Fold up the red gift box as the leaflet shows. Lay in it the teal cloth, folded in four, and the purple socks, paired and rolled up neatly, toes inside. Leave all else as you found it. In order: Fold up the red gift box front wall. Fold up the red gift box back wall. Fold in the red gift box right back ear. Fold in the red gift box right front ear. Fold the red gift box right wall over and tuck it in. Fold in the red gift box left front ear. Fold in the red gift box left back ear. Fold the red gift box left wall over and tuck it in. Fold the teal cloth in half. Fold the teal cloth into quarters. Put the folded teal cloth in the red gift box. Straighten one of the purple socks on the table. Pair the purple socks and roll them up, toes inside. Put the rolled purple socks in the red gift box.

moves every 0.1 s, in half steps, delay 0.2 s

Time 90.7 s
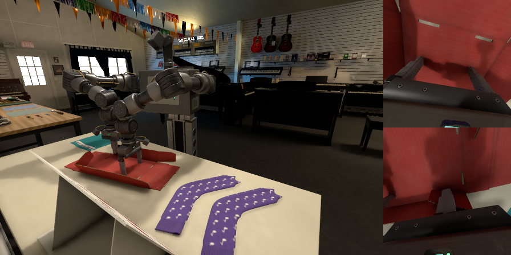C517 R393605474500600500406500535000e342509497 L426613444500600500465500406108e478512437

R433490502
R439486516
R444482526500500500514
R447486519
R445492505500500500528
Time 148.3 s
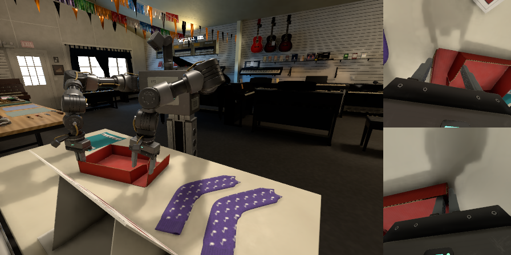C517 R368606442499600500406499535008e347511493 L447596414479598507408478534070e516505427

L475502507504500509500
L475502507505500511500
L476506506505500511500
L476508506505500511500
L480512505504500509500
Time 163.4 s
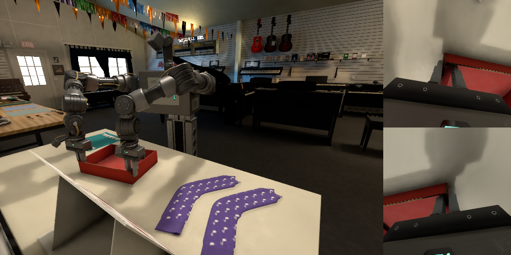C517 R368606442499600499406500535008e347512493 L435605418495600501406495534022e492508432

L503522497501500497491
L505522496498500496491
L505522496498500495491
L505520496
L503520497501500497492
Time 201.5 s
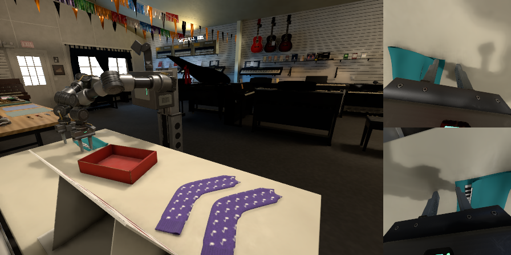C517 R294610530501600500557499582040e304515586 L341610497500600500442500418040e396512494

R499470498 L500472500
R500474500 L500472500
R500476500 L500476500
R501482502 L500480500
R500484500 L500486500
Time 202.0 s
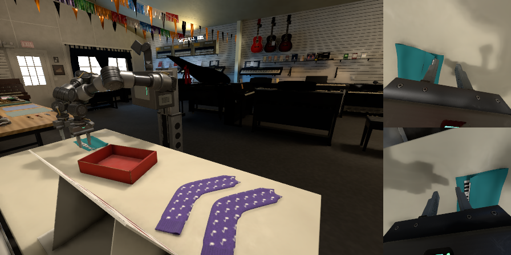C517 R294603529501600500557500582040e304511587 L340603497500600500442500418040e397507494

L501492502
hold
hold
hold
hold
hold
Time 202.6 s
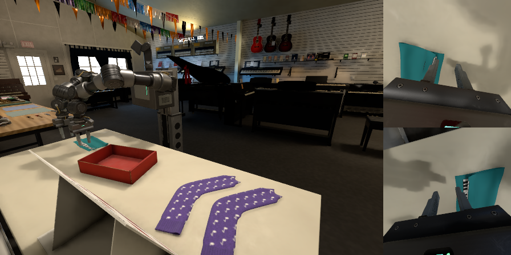C517 R294601529501600500557500582040e304509587 L340601497500600500442500418040e397506494

hold
R499498503
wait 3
R510502508500500500497 L504502509500500500497
R522506519500502500500 L509506520500500500492
R532510532500504500500e478488525 L515510533500502500500
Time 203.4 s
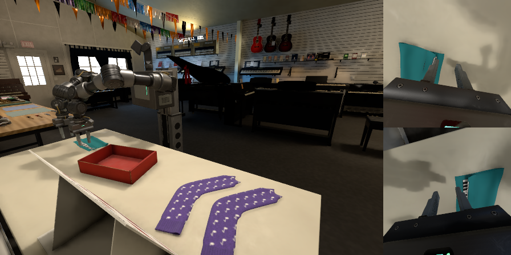C517 R294601530501600500557500582040e303509588 L340601497500600500442500418040e397506494

R539512537501504502492e476492529 L516512541500504500491
R543514542499504503500e476496529 L518514545500506500500
R545514541498504501500 L518516545499506503500
R544514539496504502500 L520516544497506503500
R544516539496504502496 L520516544495506504496
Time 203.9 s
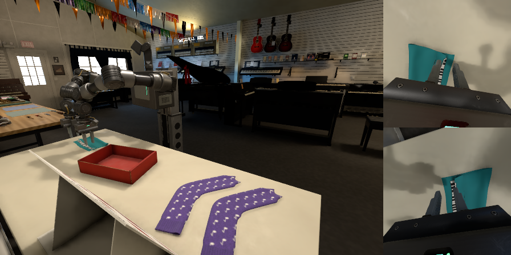C517 R303604538499600499560501580029e297508595 L344604506500600500440500420029e398507493

R539520533497504503500 L514520535495506502500
R529526526497504503500 L509526525496506502500
R517528514 L505528511
R504526505 L503522503
R500516500 L500512500
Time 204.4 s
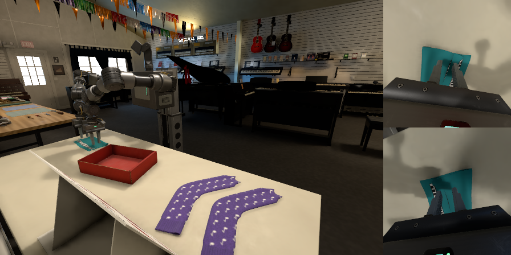C517 R312609546496600496563505578025e294511598 L348609515497600496436495423025e397511493

hold
hold
hold
hold
hold
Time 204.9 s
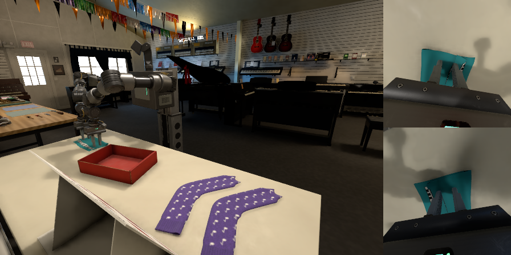C517 R312612547496600496563505578025e294513598 L348612515497600496436495423025e397512493

R499500498499502498500 L500502500499500503500
R499502498 L500504500
R500504500 L500504500
R500504500 L499504498
R500504500 L500504500
R500504500 L500506500
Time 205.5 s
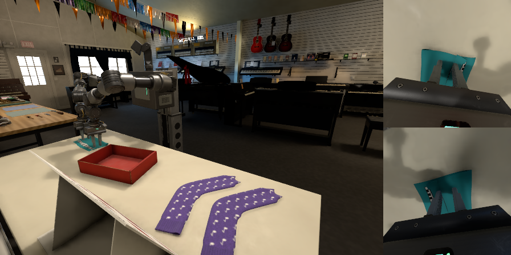C517 R312612546497600496563505577025e293513598 L348612515496600496436494423025e397512493

R500506500 L500506500
R499506498500500500505 L499506498500500500505
R497506497 L497504497502500499500
R496506495500500500509 L496504495501500497510
R496504495502500499500 L496506495
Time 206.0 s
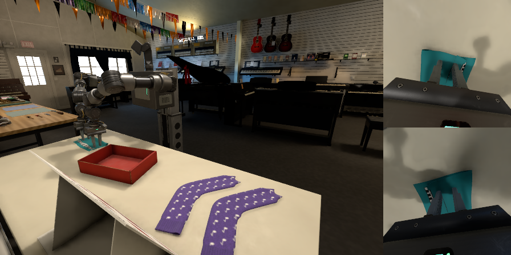C517 R312613546497600496563505577030e293514598 L348613515496600496436494423028e397513493

R496504495502500499505 L496504495502500499505
R495506494 L495504494
R495504494500500500505 L495504494500500500505
R496504495 L495504494
R496506495500500500505 L496504495500500500505
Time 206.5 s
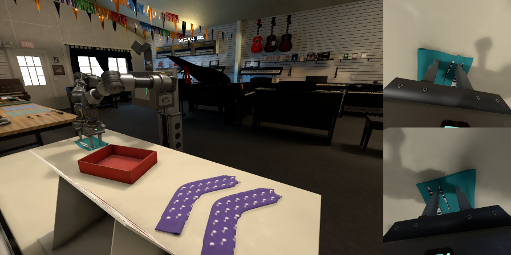C517 R311613545498600497563504577045e294514597 L347613514497600498436496423045e397513493

R494504496 L495504494
R496504495500500500504 L495504494500502500505
R495506494 L495504494
R495506494500500500505 L496506495500500500505
R493504494 L495504494
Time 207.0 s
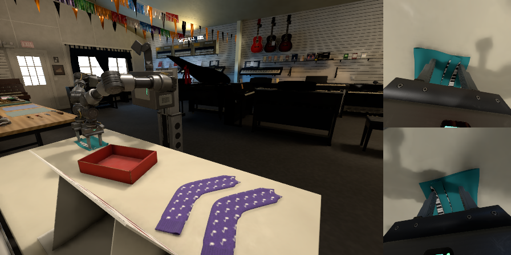C517 R310613544498600498563503577054e295514596 L346613513498600498436497424055e396513493

R494504496500500500505 L495504494500500500505
R496506495 L495506494
R496506495500500500505 L496506495500500500505
R495506494 L495504494
R495506494500500500505 L495504494498500501505
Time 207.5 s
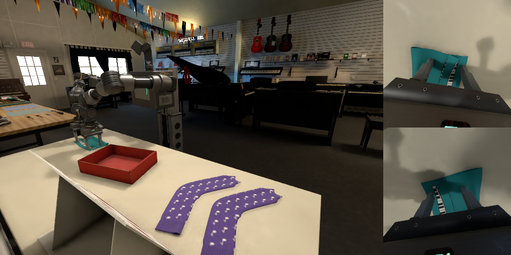C517 R309613543499600498563502578070e295514596 L345613511498600498436498423070e396513494

R495504494 L495504494498500501500
L496506495
R497506497 L498506495
L498504496
hold
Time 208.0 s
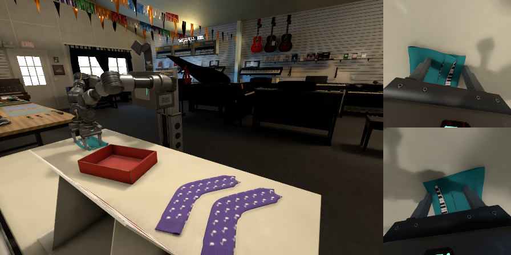C517 R308613542499600499563501578075e296515595 L344613511499600499436498423076e395514494

hold
R497494499 L498494496
R499482503499500503487 L501482497498500501487
R504474514 L511474506
R511474530499500503481 L524474520500500500477
R518480545498500501500 L534480531
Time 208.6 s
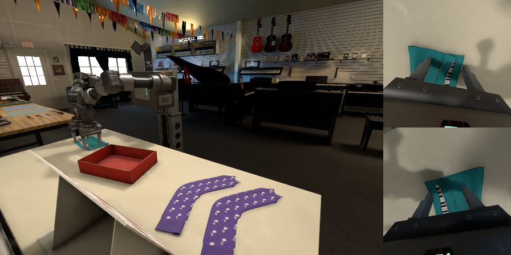C517 R308610542499600499563502578062e295512596 L345610510499600498436498423075e396511493

R521490552500500500489 L539490537500498500480
R520496554500500500500 L542496540
R519500553500500500486 L540500539500498500486
R518510545 L536510530500498500500
R514520535 L526520523500496500500e501510497
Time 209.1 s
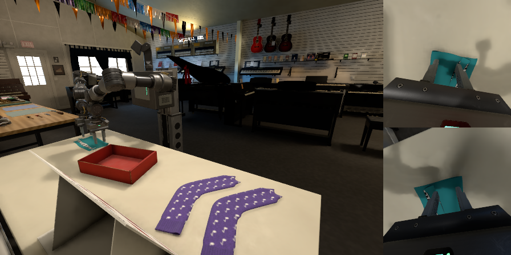C517 R313607555498600497563503578027e289510605 L354607519498600498437497423027e400510490

R506526519 L515524513e496512502
R501524508 L504522505
L501516502
R500504500
hold
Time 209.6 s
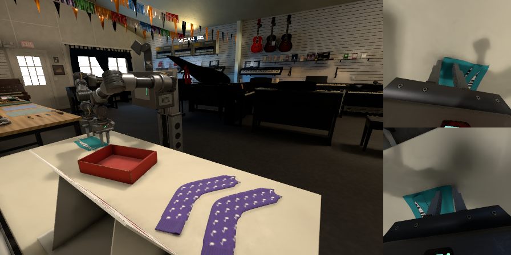C517 R315612560498600498563503578027e288514606 L358612523498600498438497421027e400513490

hold
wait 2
R502502499
R502504499 L500502500
R503504501502500499500 L501504502
R501504502 L501506502
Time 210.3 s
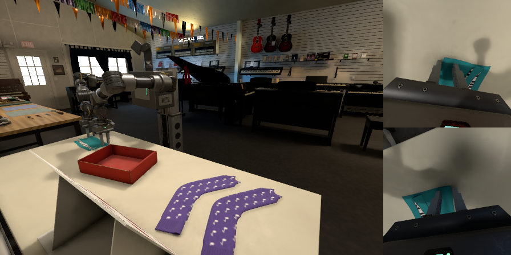C517 R315612559498600498563503578027e288514606 L358612523498600498438497421027e400513490

R500506500
R500506500 L500504500
R500506500499500498496 L499506498500500500496
R497506499
R497506497500500500493 L497504497502500499490
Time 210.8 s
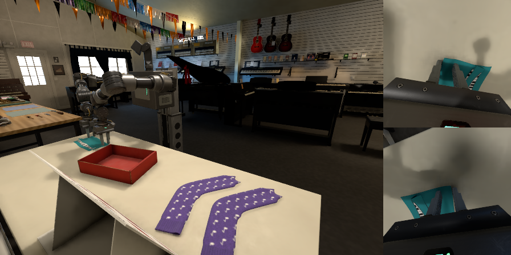C517 R315613560498600498563503578027e288515606 L358613523498600498438497421027e399513491

R496506495 L496504495
R496506495502500499495 L498506495500500500497
R496504495 L498506495500500500500
R497504497500500500496 L498504495500500500497
R496506495 L495504494
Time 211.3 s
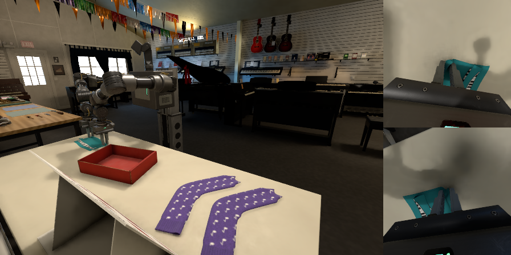C517 R314613559498600498563502577014e288515606 L357613522498600498438497421014e399513490

R496506495500500500497 L495504494500500500497
R496506495
R497506497502500499495 L498506495502500499495
R497504497 L498506495
R497506497500500500500 L498504495
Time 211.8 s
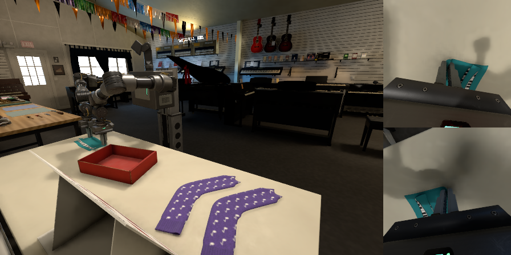C517 R313613558498600498563503577002e289515605 L356613521498600498438497422003e400514490

hold
hold
hold
hold
R496488500504502498500 L498488496501504497500
R494470496505504496500 L498470495502506495500
